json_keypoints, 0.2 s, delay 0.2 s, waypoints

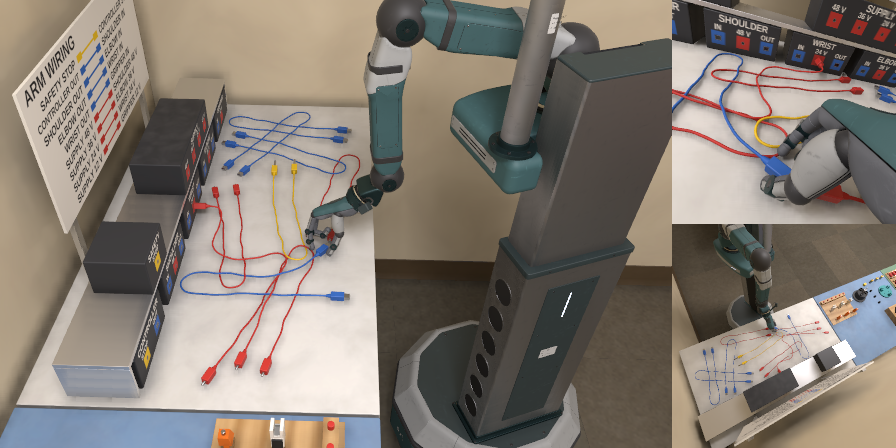R 147 482 818, -31 30 -90, 69 72 0, 17, tips 15 25 124, 15 69 125, 6 43 75. Base. Camera -847 799 1814, 71 -25 -66, -32 -95 1
{"arm": {"points": [184.1, 445.6, 926.0, 134.2, 468.4, 817.7, 159.5, 494.8, 817.8], "thumb": [14.9, 24.6, 124.3], "index": [15.1, 69.4, 125.5], "middle": [5.8, 43.1, 74.6]}, "base": [0.0, 0.0, 0.000]}

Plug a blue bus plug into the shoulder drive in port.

{"arm": {"points": [184.9, 445.0, 922.7, 136.4, 469.5, 814.5, 158.7, 492.7, 814.6], "thumb": [14.9, 29.6, 124.3], "index": [14.5, 64.1, 125.4], "middle": [6.7, 44.1, 73.2]}, "base": [-0.4, 0.0, -0.001]}
